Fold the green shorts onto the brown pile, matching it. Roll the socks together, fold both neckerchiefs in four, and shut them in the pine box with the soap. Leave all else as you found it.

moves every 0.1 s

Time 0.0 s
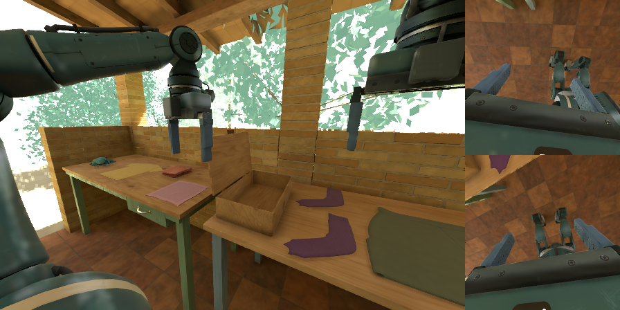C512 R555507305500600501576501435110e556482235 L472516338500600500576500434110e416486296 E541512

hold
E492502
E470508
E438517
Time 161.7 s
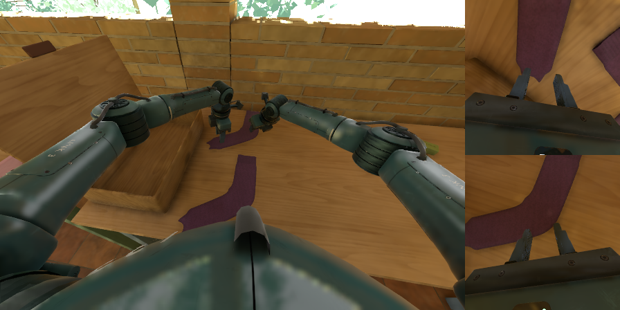C548 R520613400480583552593499536040e570555308 L482613383491599510536513408042e439548321 E505548

R488510513502503502500 L500509503499499500500
R495505507 L500504502
R498502503
L500500500
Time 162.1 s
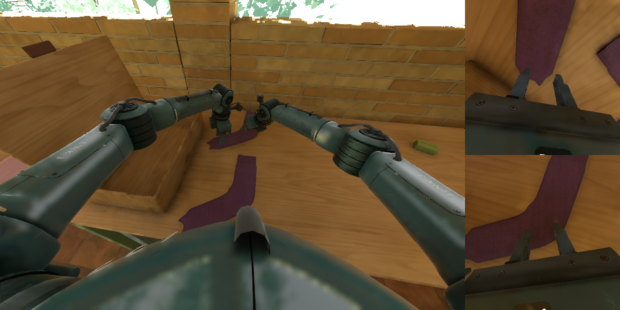C548 R517616404480582554594500534040e563556309 L482616384491599509537512408042e442549321 E505548

hold
L499501500
R501502500 L500503500
R500505500 L500506500
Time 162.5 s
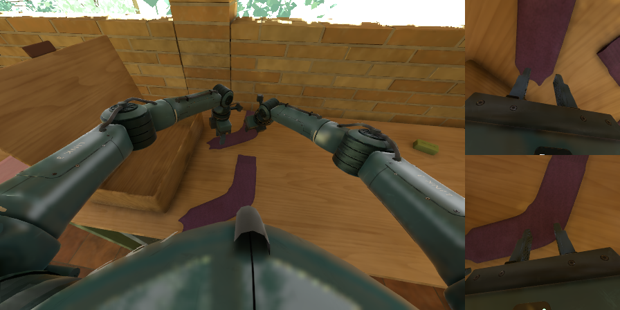C548 R517616404480582554594500534040e563557309 L482616384491599509537512408042e442549321 E505548

R499509501 L500510500
R499511501 L500513500
R499512501 L500514500
R500512501 L500513499
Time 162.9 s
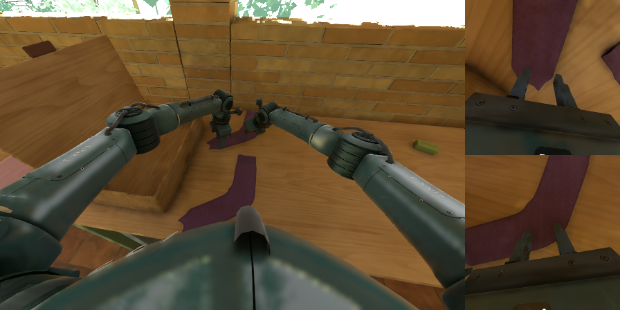C548 R517620404480582554594500534040e560559309 L482621384491599509537512408042e443552320 E505548

R500510501 L500511499
R499507501 L500508500
hold
hold
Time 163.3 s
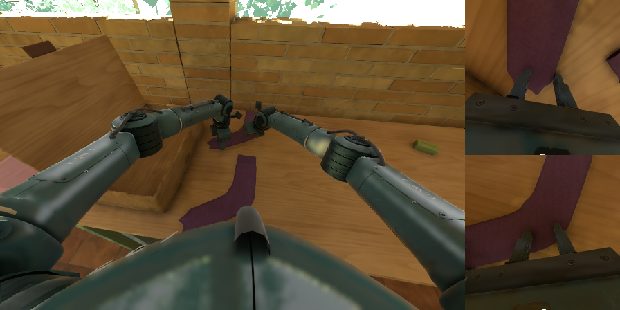C548 R516624404480582554594500534040e558560308 L482625384491599509537512408042e444554319 E505548

L500500500
hold
hold
R500502500 L500501500
R500503500 L500503500
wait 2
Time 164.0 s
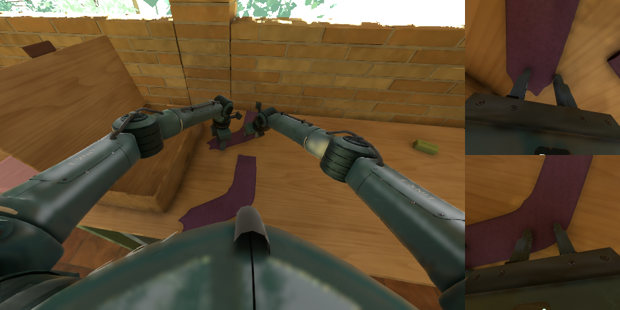C548 R517624404480582554594500534040e557561308 L482626384491599509537512408042e445554319 E505548

hold
R500502500 L500501500
R500503500 L500503500
hold
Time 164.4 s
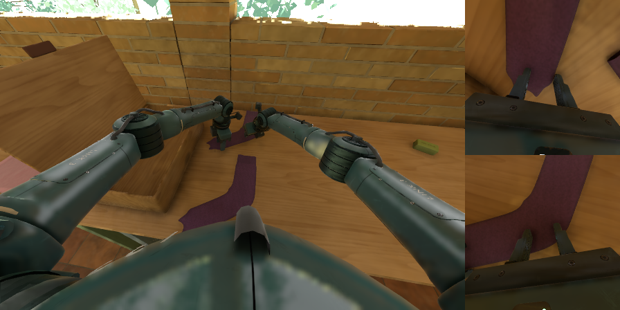C548 R517625404480582554594500534040e557561308 L482626384491599509537512408042e445554319 E505548

hold
R499502500500500500495 L499502501500500500495
R498502499500500500490 L499502502500500500489
R497501499 L498502503
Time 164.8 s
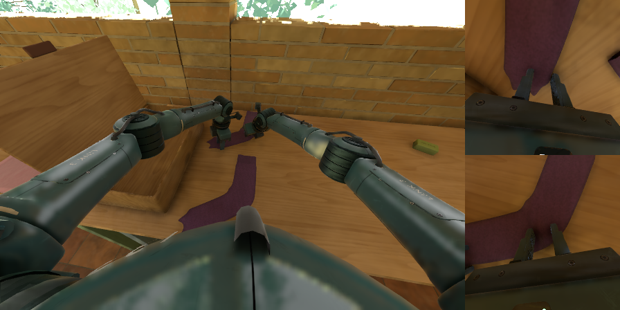C548 R516625404480582554594501534030e557561308 L482626385491599509537512408032e445555319 E505548

R498501499500500499496 L499501504500499500495
R498502499 L498501504
R498502499500500500495 L499501504501500500494
R498501499 L499501503
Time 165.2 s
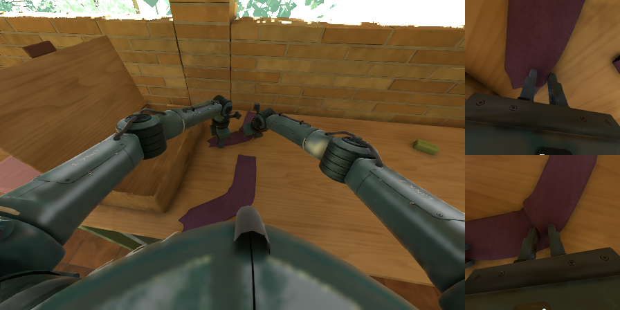C548 R515625404480582554594500534021e557561308 L481626386491599509538512408021e447555319 E505548

R498501499500501500495 L499501503500500501495
R497502499 L499501504
R497502499500500500495 L499500503500500500494
R497502499 L499500503
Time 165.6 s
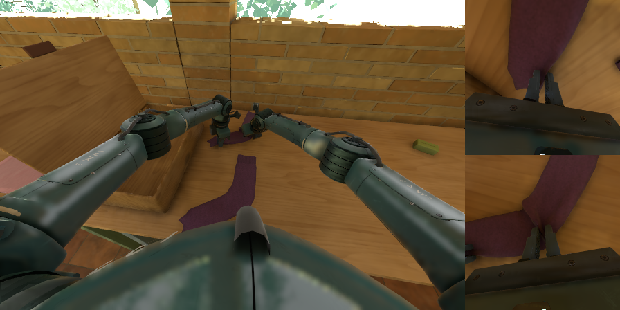C548 R514625403481582554594500533011e557561308 L481626387490599509538512408011e449555319 E505548

R497502499499500500494 L498501503500500500495
R497502499499500500494 L500501503500500500495
R498501499 L499500503
hold
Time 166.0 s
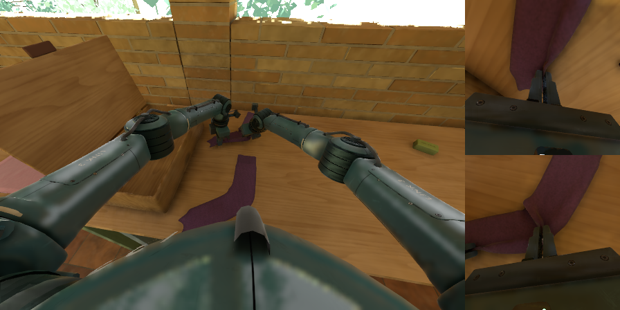C548 R513625403481582554594500533004e556561308 L480626388491599509538512408004e451554319 E505548

hold
hold
R500502500
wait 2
R500496498 L500495499
R499491497 L500490497
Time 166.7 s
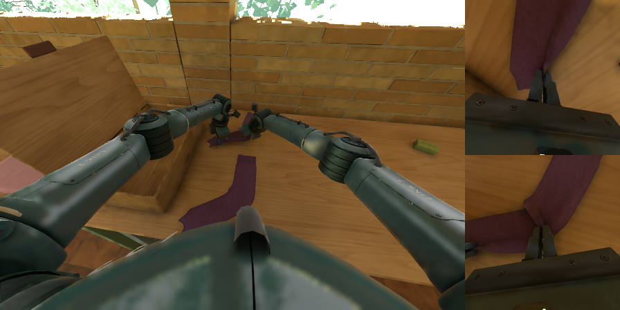C548 R512624402481582554594500533004e557561308 L480625388490599509538512408004e450554319 E505548

R500487497 L499486497e484490503
R499487496 L499486496e487489504
R500487496 L499486496
R500488496e510491502 L500488496
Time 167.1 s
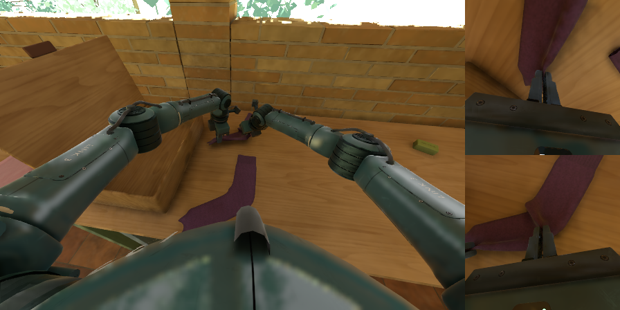C548 R512619401481582554594500533004e562559309 L480620386490599509538512408004e444550320 E505548

R500492498 L499492498
hold
hold
hold
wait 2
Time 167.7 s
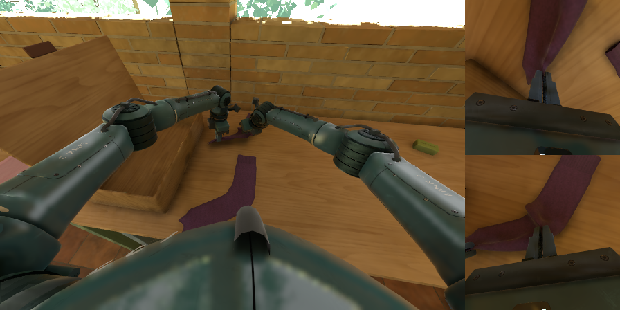C548 R512617400481582554594500533004e563557309 L480618386490599509538512408004e442549320 E505548

R500500495 L501499495
R501499489499500499500 L501498489
R502498481498500499500 L501497483
R501497476 L501496477499500499500
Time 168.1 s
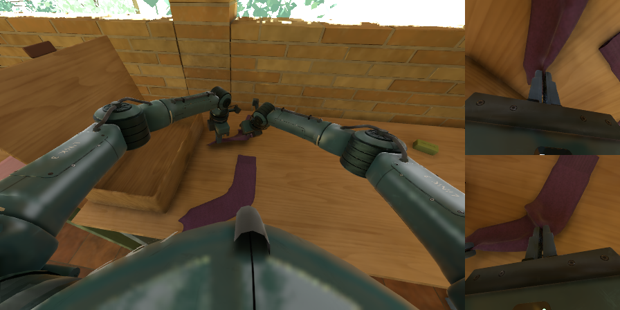C548 R513616396481583553594500533004e568557308 L480617381490599509538512408004e437549321 E505548

R502497470498500499500 L501495470498500499500
R501497466497500499500 L501495466498500499500
R499497465496500499500e520496495 L500496465498500499500
R498499466496500499500e517496495 L498498466
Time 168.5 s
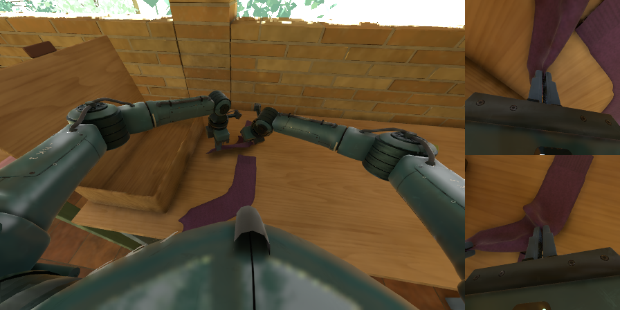C548 R513615382483585550594500533004e578556306 L481615368492599507538510408004e425548319 E505548

R496499466496499499500e515497495 L497499466498500500500
R495500466496499499500e512498496 L496500465498500500500e480498495
R495500465496500499500 L495500465498500499500e481499495
R495500465496500499500 L495500466e481499494
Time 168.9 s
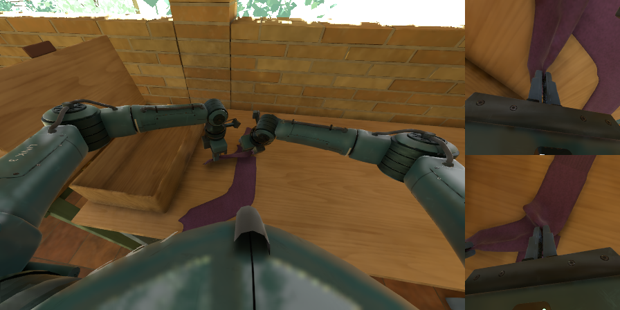C548 R511615367484587546594500534004e584554304 L479615353492600505538508408004e416548317 E505548

R495500465496500499500 L495500466498500499500e483500494
R495501466496500499500 L495501465
R494501466496500498500 L495501465498500500500
R495500465496500498500 L495500465
